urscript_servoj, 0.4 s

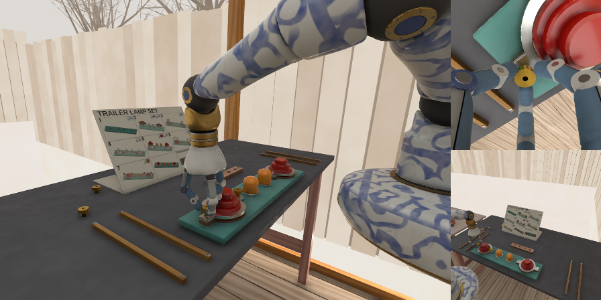R joints -75 69 -69 98 65 66 145, 476 228 65, 0 -10 -99, -92 -38 4, 22, tips 0 -19 147, 17 9 147, -16 10 146. Torso joints 582. Base. Camera 170 632 319, 53 -81 -23, -83 -55 3
servoj([-1.3113, 1.2112, -1.2006, 1.7138, 1.1312, 1.1508, 2.5238])
rq_move(216)
set_thumb([0.000, -0.019, 0.147])
set_index([0.017, 0.009, 0.147])
set_middle([-0.016, 0.010, 0.146])
set_torso([0.582])
set_base([0.000, 0.000, 0.0000])

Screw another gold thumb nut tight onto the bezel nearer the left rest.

servoj([-1.3116, 1.2063, -1.2010, 1.7136, 1.1256, 1.1493, 2.5082])
rq_move(203)
set_thumb([0.000, -0.022, 0.146])
set_index([0.020, 0.011, 0.146])
set_middle([-0.019, 0.011, 0.146])
